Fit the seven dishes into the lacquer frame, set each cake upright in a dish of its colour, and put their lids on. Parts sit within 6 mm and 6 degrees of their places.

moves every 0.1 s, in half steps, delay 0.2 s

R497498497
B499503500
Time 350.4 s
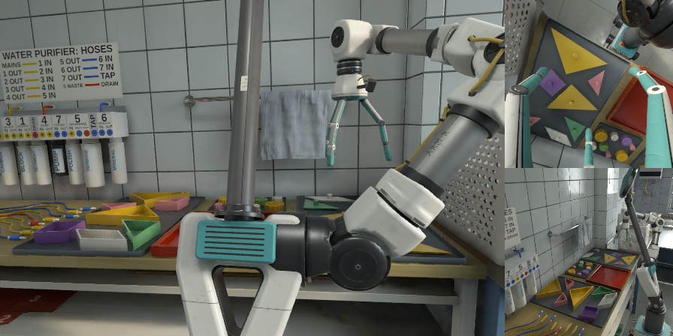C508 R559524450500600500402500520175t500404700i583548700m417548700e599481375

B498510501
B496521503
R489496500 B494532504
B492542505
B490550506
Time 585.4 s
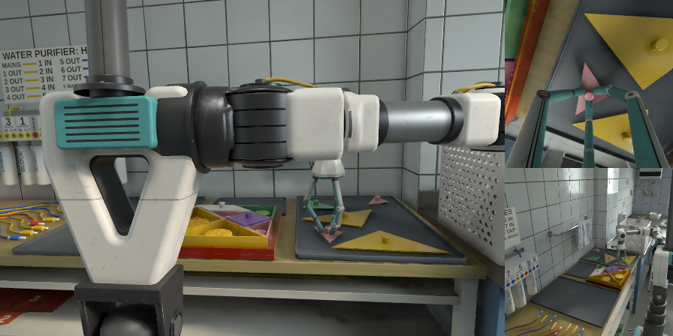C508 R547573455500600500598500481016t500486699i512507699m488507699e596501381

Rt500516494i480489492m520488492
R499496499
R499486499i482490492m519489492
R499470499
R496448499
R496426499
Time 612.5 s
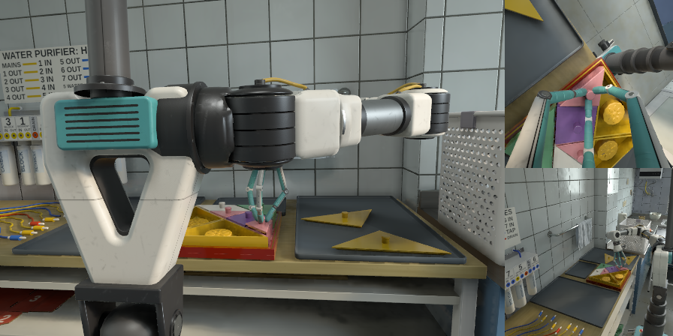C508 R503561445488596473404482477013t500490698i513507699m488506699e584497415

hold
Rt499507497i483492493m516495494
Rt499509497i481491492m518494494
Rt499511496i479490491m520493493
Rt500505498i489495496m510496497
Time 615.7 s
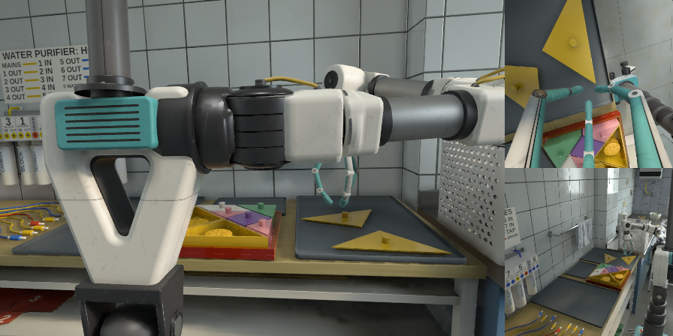C508 R556550439496600492422491438029t500479700i518510699m482510699e597498365

R601536484511476494500
R565558487
R530568492504492496500
R508560497e498510479
R499542499e500508489
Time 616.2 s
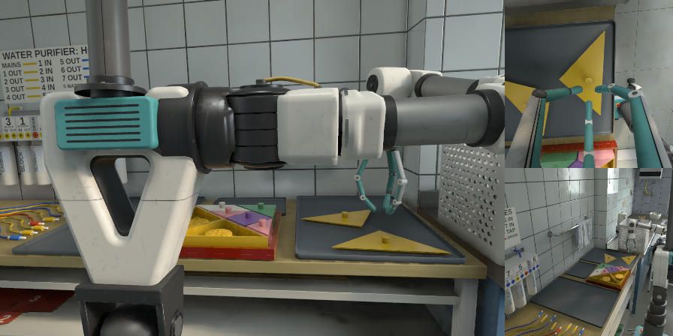C508 R577557435499600499433499425029t500479700i518510699m482510699e596499350

R497522500e501508493
hold
hold
hold
hold
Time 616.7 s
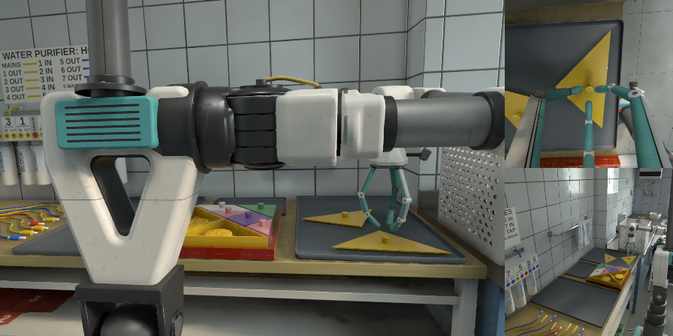C508 R578564435500600500434500425029t500479700i518510699m482510699e595501349

hold
R497506497
R497516497
R497532497
R497542497
R497540497
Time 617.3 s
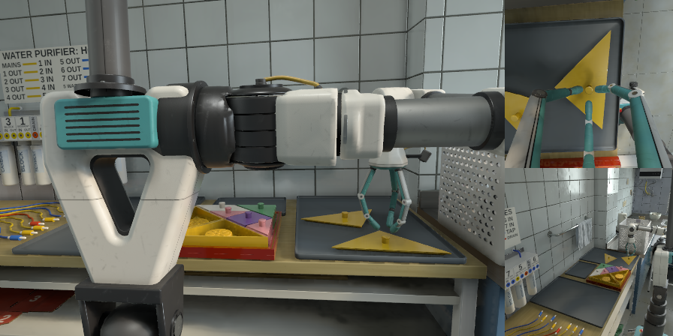C508 R578566435500600500434500425029t500479700i518510699m482510699e595501348

R497532497501500501500
R497518500
hold
R497502500500500500500
hold
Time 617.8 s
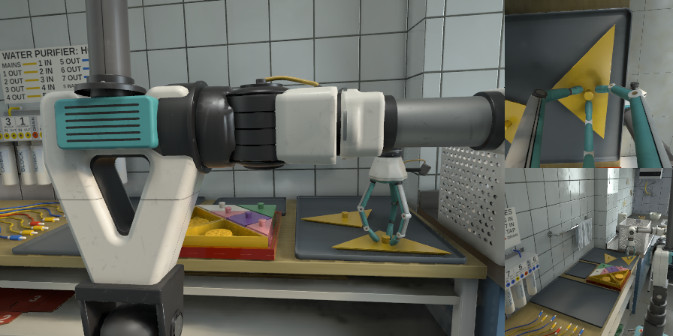C508 R578573435500600500434500425028t500480700i518510699m482510699e595501348

hold
Rt500505500i496497500m504498500
Ri492495500m508496500
Rt500505500i496498500m504498500
R497500497t500505500i496498500m504498500
Rt500503499i496498499m503498499
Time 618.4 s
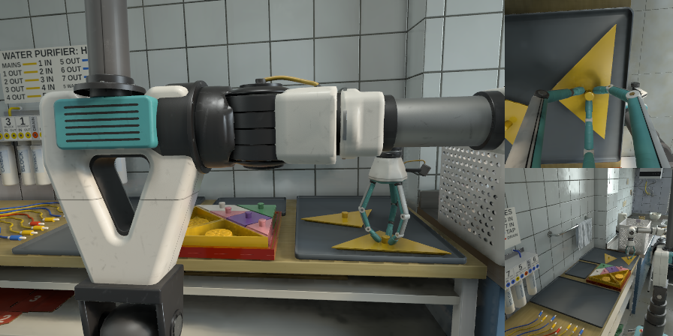C508 R578573436500600500434500425017t500485699i513507699m487507699e595501348

Rt500508497i489494496m511494496
Rt500513494i482490492m518490492
Rt500514495i481489492m520489492
R499494499t500513495
R497484497
R499466499
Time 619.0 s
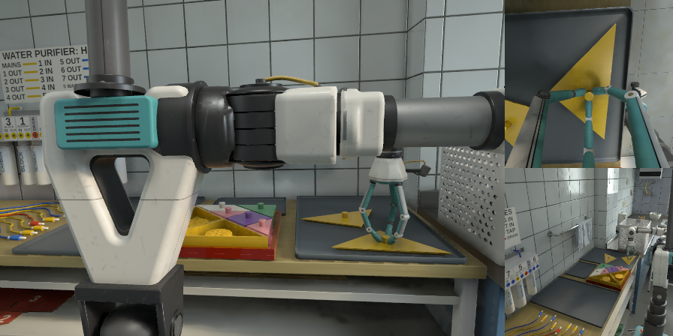C508 R578573435500600500434500425012t500488698i511506698m489506698e595501348

R496440499i481490492
R493418499
R487402499
R466406501
R432424502500498500500
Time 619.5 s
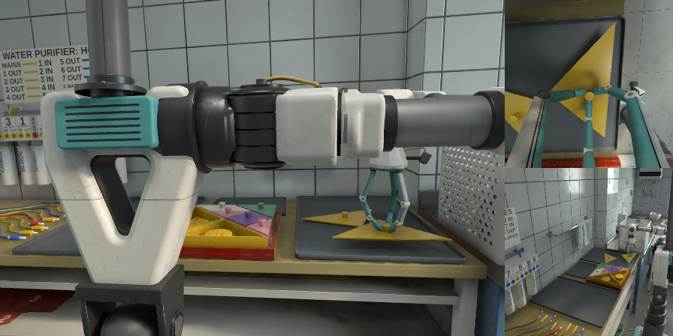C508 R578562436500600500434500425012t500488698i511506698m489506699e595500349

R397450504
R374472504
R363486505499496501500
R359494506499496501500
R359496506
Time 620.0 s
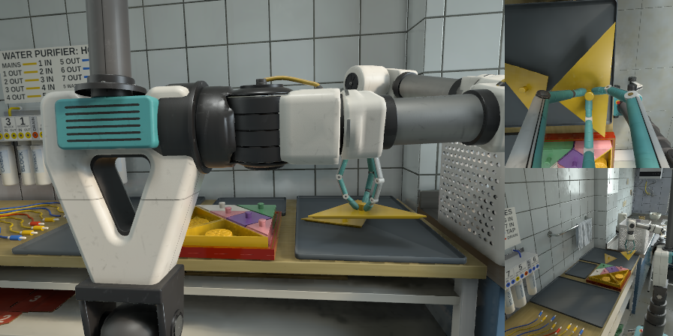C508 R558552437500600500435500424012t500488698i511506698m489506699e597498360

R357496505500496500500e495484603
R357496505e487478612
R357496505e477478622
R357496505499498501500e469478628
R357496505499496501500e458478634
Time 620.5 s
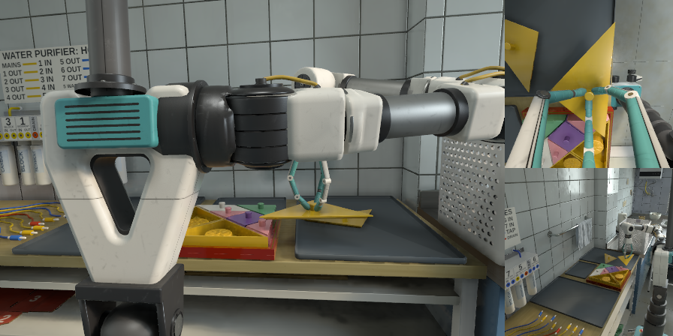C508 R528552439501600500437500422012t500488698i511506698m489506699e595495384

R357496505e442474639
R356496503t500512496
R357496505501496501500
R359496506
R366502504
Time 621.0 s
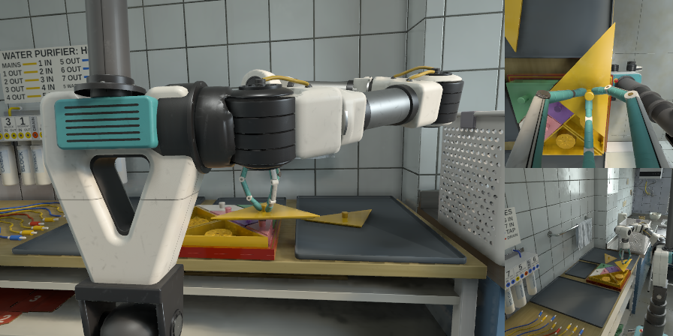C508 R499552441501600500439500421012t500488698i511506698m489506699e582489417

R378512503499498501500
R404522502499498501500
R435530501
R465528499e479508519
R484518496501500501500e496508504
